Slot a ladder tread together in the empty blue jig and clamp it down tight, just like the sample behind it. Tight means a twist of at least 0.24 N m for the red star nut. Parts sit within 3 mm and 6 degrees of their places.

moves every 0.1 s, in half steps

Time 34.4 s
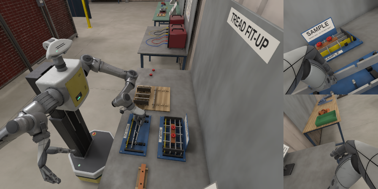C541 R414664316578562490465530411103t509490633i525612635m507613635r489613631e309656317 L491723413500599483401503514000t517457634i518444635m507452568r489453560e472686515

L492534484t503469485e492518484
L497526497t503469485
L499514504498500500500t503469485
Lt503469485
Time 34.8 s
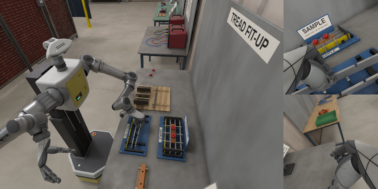C541 R414663317578562490465530411103t509490633i525612635m507613635r489613631e309656317 L491729412500598482401503514000t517457634i518444635m507452568r489453560e470689513

Lt503469485
Lt503469485
Lt503469485
L499496502500496498500t503469485
L499498502499494494500t503469485
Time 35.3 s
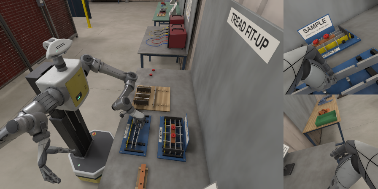C541 R414664316578562490465530411103t509490633i525612635m507613635r489613631e309656317 L491728412501598482401504512000t517457634i518444635m507452568r489453560e470690513

L499498502500494494500t503469485
L499498502501492496500t503469485
L499502502t503469485
L497506503500498498500t503469485
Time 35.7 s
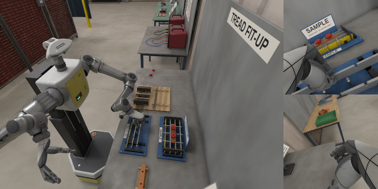C541 R414664316578562490465530411103t509490633i525612635m507613635r489613631e309656317 L491729412505598482401506508000t517457634i518444635m507452568r489453560e470691512

L497508503t503469485
L499508502t503469485
L499508502t503469485
L499508502t503469485
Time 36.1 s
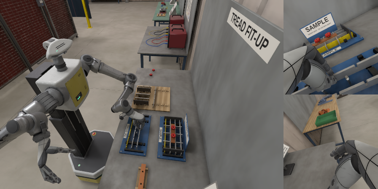C541 R414664316578562490465530411103t509490633i525612635m507613635r489613631e309656317 L491732412505598482401507508000t517457634i518444635m507452568r489453560e469692512

L496506501t503469485
L496506501t503469485
L499506502t503469485
L499508502t503469485
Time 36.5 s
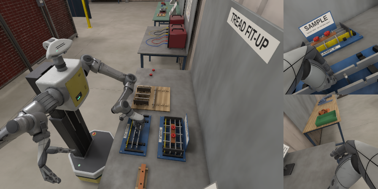C541 R414664316578562490465530411103t509490633i525612635m507613635r489613631e309656317 L491734412505598482401507508000t517457634i518444635m507452568r489453560e468694512

L499508502t503469485
L499508502t503469485
Lt503469485
Lt503469485
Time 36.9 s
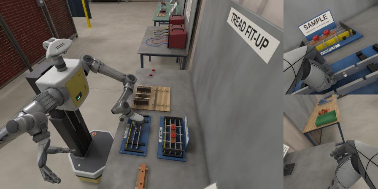C541 R414664316578562490465530411103t509490633i525612635m507613635r489613631e309656317 L491736412505598482401507508000t517457634i518444635m507452568r489453560e468695512

Lt503469485
L499498502t503469485
L499500502t502476490i504524488
Lt501492497i502508497
Lt500501500i499500500
Li499500500
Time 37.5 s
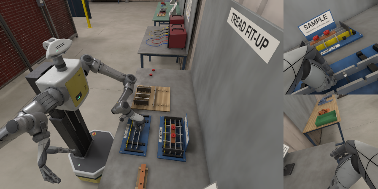C541 R414664316578562490465530411103t509490633i525612635m507613635r489613631e309656317 L491736412505598482401507508000t517459634i518442636m507452568r489453560e468695512

Li499500500
Lt500500499i500499500
Lt500502499i500497499
Lt499506500i499493499m500501503r500501503
Lt499506500i499492499m500501505r500503506
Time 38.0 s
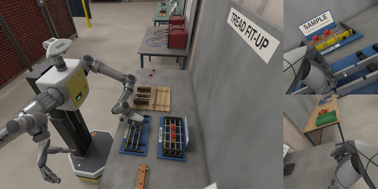C541 R414664316578562490465530411103t509490633i525612635m507613635r489613631e309656317 L491736412505598482401507508003t516463634i517437635m507452569r489454562e468695512

Lt499503501i499495501m500503506r500503507
L499496502m500500507r500502507
L499486502m500500505e508488498
L499470502m500499504r500500503e510482498
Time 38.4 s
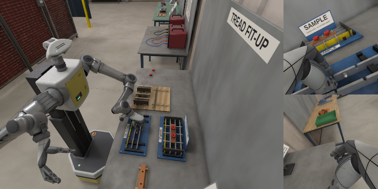C541 R414664316578562490465530411103t509490633i525612635m507613635r489613631e309656317 L491734412505598482401507508006t516465634i517433636m507453577r489457570e468694512

L499446504e514474497
L501428510m500500502e516466504
L510430539496502501500m500500502e514470538
L520444571492502500500e507478577
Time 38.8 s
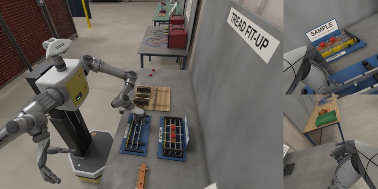C541 R414664316578562490465530411103t509490633i525612635m507613635r489613631e309656317 L493721417505598480401507509006t516465635i517434636m507453580r489457571e471688515

L527470596490500501500e498488604
L531488604490500502500
L531498604488502503500
L531500604488502501500e465498620
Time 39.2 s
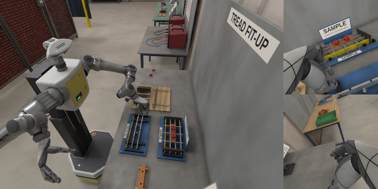C541 R414663317578562490465530411103t509490633i525612635m507613635r489613631e309656317 L500718438504596472401506509006t516465635i517434636m507453580r489457571e469687540

L529500604490500501500e461490613
L529498604490500501500e455486608
L531500604488502501500e449482606
L531500606488502501500e443478601
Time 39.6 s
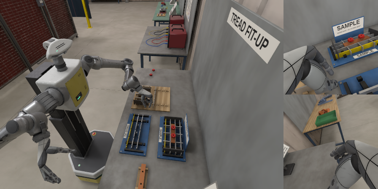C541 R414664316578562490465530411103t509490633i525612635m507613635r489613631e309657317 L506719457503594465401507509006t516465635i517434636m507453580r489457571e459684564

L531500606488500501500e441472593
L531500606488500501500
L531500604490500501500
L531498606489500499500
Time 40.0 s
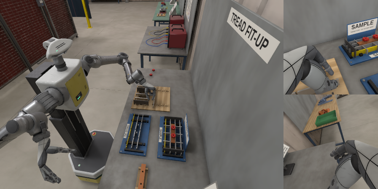C541 R414663317578562490465530411103t509490633i525612635m507613635r489613631e309656317 L514719481502590457401506509006t516465635i517434636m507453580r489457571e447677583

L531498604487500499500
L531500604488500501500e451454552
L530506600490500501500e459454541
L528514594490500501500
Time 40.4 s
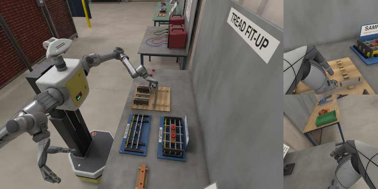C541 R414663317578562490465530411103t509490633i525612635m507613635r489613631e309656317 L522720503501586450401507509006t516465635i517434636m507453580r489457571e436668595

L520530571492500500500
L512542547
L504542522498500500500
L499530504
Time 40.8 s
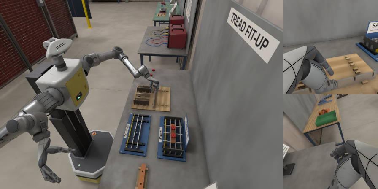C541 R414663317578562490465530411103t509490633i525612635m507613635r489613631e309656317 L524727511501585447401506509006t516465635i517434636m507453580r489457571e433668597

L498516499
hold
hold
L500506500
L503514497
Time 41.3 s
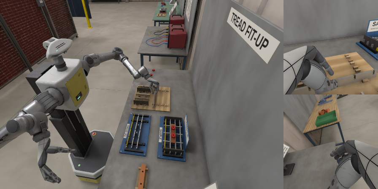C541 R414663317578562490465530411103t509490633i525612635m507613635r489613631e309656317 L524729511501585447401506509006t516465635i517434636m507453580r489457571e433670596

L501520498
L500526498t500498500i500503500
L498524500t501494500i501506500
L499518502502498500500i501506500
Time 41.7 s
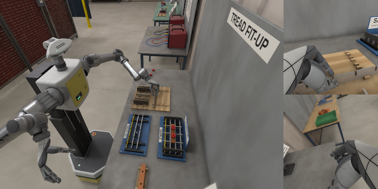C541 R414663317578562490465530411103t509490633i525612635m507613635r489613631e309656317 L525735510501585447401506509002t516463635i517437636m507453580r489457571e433674595

L498510500t501495500i501506500
Lt500499500i500506500
Lt500496498i500504498
Lt502483494i503515493m500500498r500500498
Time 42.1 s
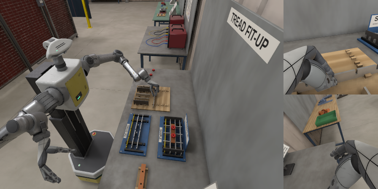C541 R414663317578562490465530411103t509490633i525612635m507613635r489613631e309656317 L525736510501585447401506508000t517460635i518442636m507453580r489457571e433676595

Lt503471487i505525486m500500496r500500497
Lt504467484i506529484r500500497
Lt504467484m500500497r500500497
L500484500t504468484m500500497r500500497
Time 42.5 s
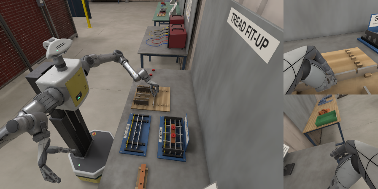C541 R414663317578562490465530411103t509490633i525612635m507613635r489613631e309656317 L525737510501585448401506508000t517458634i518444634m507453576r489457567e433676595

L500466500t504468484m500500497r500500497
L499436494t504468484m500500497r500499497
L494418483t504468485m500500497r500499497
L485428450t504469485m500500497r500499497e517474496
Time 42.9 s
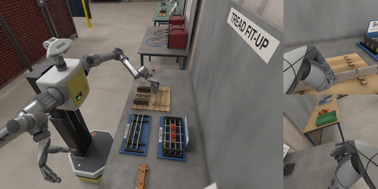C541 R414663317578562490465530411103t509490633i525612635m507613635r489613631e309656317 L525726509501585448401507508000t517458634i518444634m507453572r489456563e433669596

L478454415t504469485m500500497e531510478
L475478395t504469485m500499497r500499498e538540463
L472490391t504469485e542552454
L472494390t504469485m500499498r499498499e544556445
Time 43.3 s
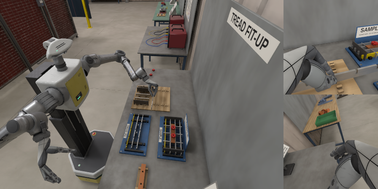C541 R414663317578562490465530411103t509490633i525612635m507613635r489613631e309656317 L519720488501585448401506508000t517458634i518444634m507452568r489455561e440676589

L472496391t504469485m500499499e546554439
L472496391t504469485r500499500e547550432
L470496390498502500500t504469485e547546426
L470496392t504469485e544544421
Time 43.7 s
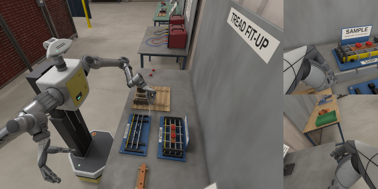C541 R414663317578562490465530411103t509490633i525612635m507613635r489613631e309656317 L513720465501585447401506509000t517458634i518444634m507451568r489453560e450687575

L472496391t504469485e544540414
L472496391t504469485e543536409
L472496391t504469485e539532403
L473496393t504468485e534526400
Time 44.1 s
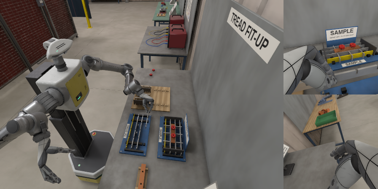C541 R414664316578562490465530411103t509490633i525612635m507613635r489613631e309656317 L507720441500585447401506509000t517458634i518444634m507451568r489453560e459695555

L471498394t504468485e530522399
L471498396t504469485e524520399
L473504404t504469484e516518403
L479520425t504469484e505520424
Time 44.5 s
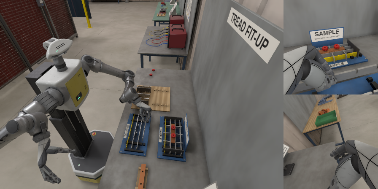C541 R414664316578562490465530411103t509490633i525612635m507613635r489613631e309656317 L501721418500585447401506509000t517457634i518444635m507451568r489453560e464699533

L486532452500500498500t504469484e493524450
L493536479t504469484e490522476
L497530497t504469485
L499516502t504469485
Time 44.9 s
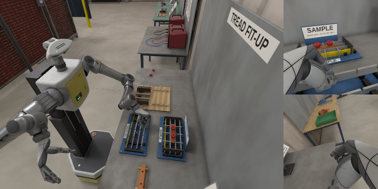C541 R414664317578562490465530411103t509490633i525612635m507613635r489613631e310656317 L500728411501585448401507509000t517457634i518444635m507451568r489453560e462704527

Lt504469485
Lt504469485
Lt504469485
Lt504469485
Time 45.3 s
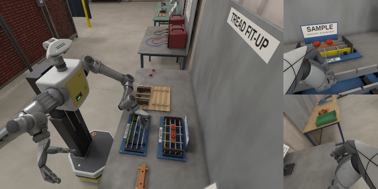C541 R414664316578562490465530411103t509490633i525612635m507613635r489613631e309656317 L500729411501585447401507509000t517457634i518444635m507451568r489453560e461704527

Lt504469485
L499496504t504469485
L498496507t504469485
Lt504469485
Lt504469485
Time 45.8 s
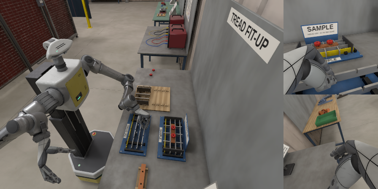C541 R414664316578562490465530411103t509490633i525612635m507613635r489613631e309656317 L500729411501585447401507509000t517457634i518444635m507451568r489453560e461704527

Lt504469485
Lt503469485
L498496500t503469485
L500498498501496496500t503469485
L499500496502496493500t503469485
L498504499t503469485
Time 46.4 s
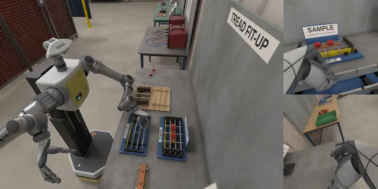C541 R414664316578562490465530411103t509490633i525612635m507613635r489613631e309656317 L500730410504585448401509507000t517457634i518444635m507451568r489453560e461705526

L499506502t503469485
L499508504t503469485
L499508502t503469484
L499508502t503469484i506528485
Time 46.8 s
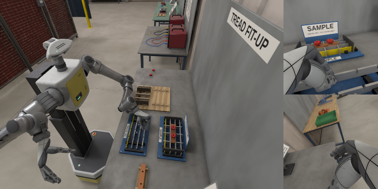C541 R414663317578562490465530411103t509490633i525612635m507613635r489613631e309656317 L500732410504586448401509507000t517457634i518444635m507451568r489453560e460706526

L497506503t503469484
L497506503t503469485
L499508502t503469484
L499508502t503469484
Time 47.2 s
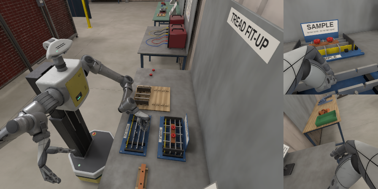C541 R414664316578562490465530411103t509490633i525612635m507613635r489613631e309656317 L500735410504586448401509507000t517457634i518444635m507451568r489453560e459708526

L499508502t503469484
L499508502t503469484
L499508502t503469485
Lt503469485
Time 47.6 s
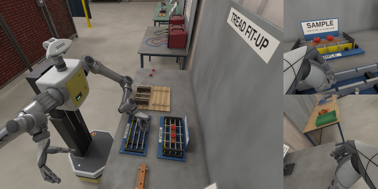C541 R414664317578562490465530411103t509490633i525612635m507613635r489613631e309656317 L500736411504585448401509507000t517457633i518443635m507451568r489453560e458709526

Lt503469485i506529484
Lt503469484
Lt503469484
L498498500t501484494i503515494
Lt500500501i500501500
Lt500501500i499500500
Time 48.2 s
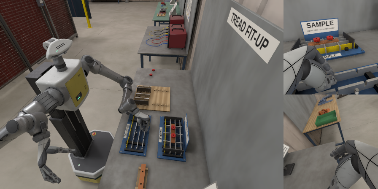C541 R414663317578562490465530411103t509490633i525612635m507613635r489613631e310656317 L500736411504585448401509507000t517458634i519443635m507451568r489453560e458709526

Li499500499
Lt500500499i500500499
Lt500500499i500499499
Lt499504500i499495500m500500501
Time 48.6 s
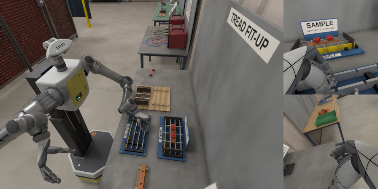C541 R414664316578562490465530411103t509490633i525612635m507613635r489613631e309656317 L500736410504586448401509507000t517460634i518441635m507451568r489453560e458709526

Lt499506500i499492500m500500502r500502505
Li499493501m500502507
Li500497501m500501505r500501506
L499492502m500501507r500501506e506490500
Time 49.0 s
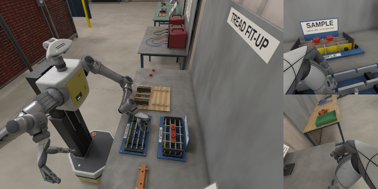C541 R414664316578562490465530411103t509490633i525612635m507613635r489613631e309656317 L500736410504585448401509507005t516464633i517433635m507453573r489455566e458709526

L497480503t500503501i500501500m499500506
L497456503m499500505r500501503
L499428504t500500501
L498420517505506495500t500499500m500500501e530452513
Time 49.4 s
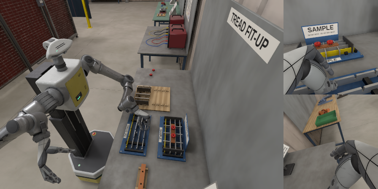C541 R414664316578562490465530411103t509490633i525612635m507613635r489613631e309656317 L500728411504585448401510507007t516467634i517434636m506453579r489456571e461705526

L493432537512518489500r500500501
L491454552514526484500t500499500
L492474558516528481500
L492488558515528480500
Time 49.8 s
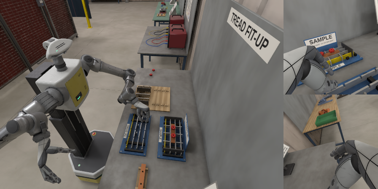C541 R414663317578562490465530411103t509490633i525612635m507613635r489613631e309656317 L499717420507589456405519524006t516465635i517434636m507453580r489456572e465694537

L491496554515530480500
L491498552516530481500e499458562
L491498552516528481500e499454560
L491498552516528481500
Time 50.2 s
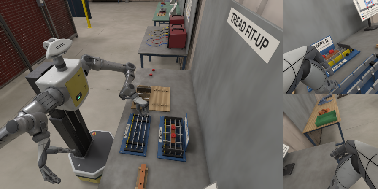C541 R414664316578562490465530411103t509490633i525612635m507613635r489613631e309656317 L498717432513593465416529546006t516465635i517434636m507453580r489456572e465686550

L492498551516528481500
L492498551516530481500
L490498550516530481500
L490500550516528481500
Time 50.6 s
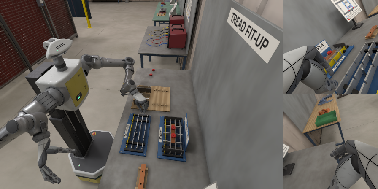C541 R414663317578562490465530411103t509490633i525612635m507613635r489613631e309656317 L496717443520594472434534567006t516465635i517434636m507453580r489456572e463678562

L492498548515528480500
L492498550515528480500
L490498550516528481500
L490500550516528481500
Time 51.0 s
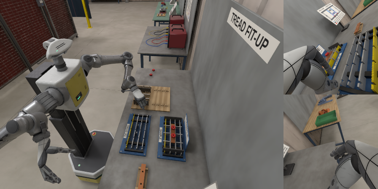C541 R414664316578562490465530411103t509490633i525612635m507613635r489613631e309656317 L496717452528593478452534581006t516465635i517434636m507453580r489456572e459670572

L491500552516528481500e481446538
L491500552516528481500
L491498552516528481500
L491500552516528481500
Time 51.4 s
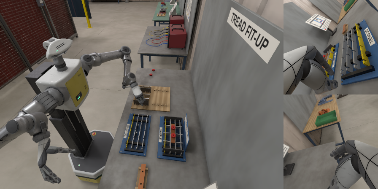C541 R414664317578562490465530411103t509490633i525612635m507613635r489613631e309656317 L494717464539590482478528593006t516465635i517434636m507453580r489456572e454659581

L491500554516528481500
L489502554518528481500
L490502556518528481500
L490506556516528481500
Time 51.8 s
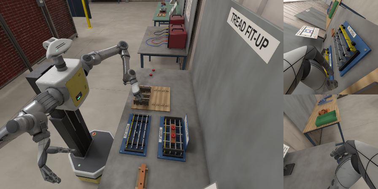C541 R414663317578562490465530411103t509490633i525612635m507613635r489613631e309656317 L493717476549585484502518598006t516465635i517434636m507453580r489456572e448649588

L491514554514526484500
L492520543512520489500
L496524526507510494500
L499520513503504497500
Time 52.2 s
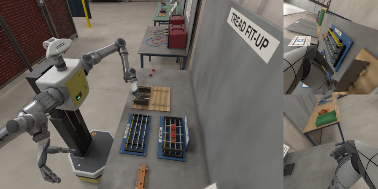C541 R414663317578562490465530411103t509490633i525612635m507613635r489613631e309656317 L492721484555582483518509598006t516465635i517434636m507453580r489456572e443646592

hold
hold
L496498501500500500500
hold
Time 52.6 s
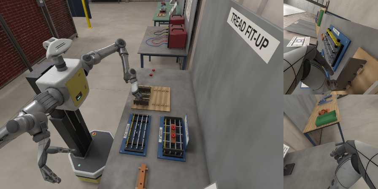C541 R414663317578562490465530411103t509490633i525612635m507613635r489613631e309656317 L492722485555582483519508598006t516465635i517434636m507453580r489456572e443647592

L498502500
L500510500
L498520500
L498526500
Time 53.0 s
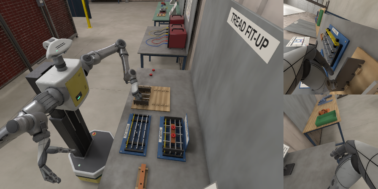C541 R414663317578562490465530411103t509490633i525612635m507613635r489613631e309656317 L492725485555582483518508598006t516465635i517434636m507453580r489456572e443649592

L496526499t501496500i500503500
L496522499t501494500i500505500
L498514500i500505500
Lt501495500i501505500
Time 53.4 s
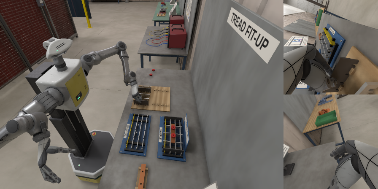C541 R414663317578562490465530411103t509490633i525612635m507613635r489613631e309656317 L492730484555582483518508598000t517460635i517438636m507453580r489456572e443654591

Lt501495500i501505500
L498500500t500499500i501506500
Lt501488495i502512495m500500499r500500499
Lt503476489i504523488m500500497r500500497
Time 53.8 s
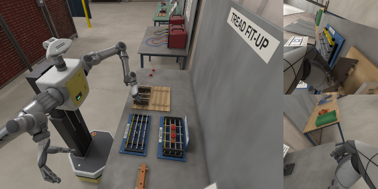C541 R414663317578562490465530411103t509490633i525612635m507613635r489613631e309656317 L492730484555581483518508598000t517459635i518442636m507453580r489456571e443654591

Lt504466483i506531482m500500496
Lt504468484r500500497
Lt504469485m500500497r500500497
L496498499t504469485m500500497r500500497
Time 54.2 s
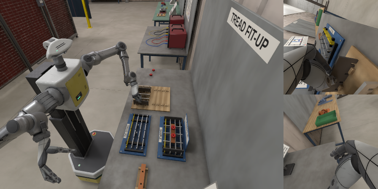C541 R414663317578562490465530411103t509490633i525612635m507613635r489613631e309656317 L492730484555582483518508598000t517456634i518442635m507453575r489456567e443654591

Lt504469485m500500497r500500497
Lt504469484m500500497r500499497
Lt504469484m500500497r500499497
Lt504469484m500500497r500499497
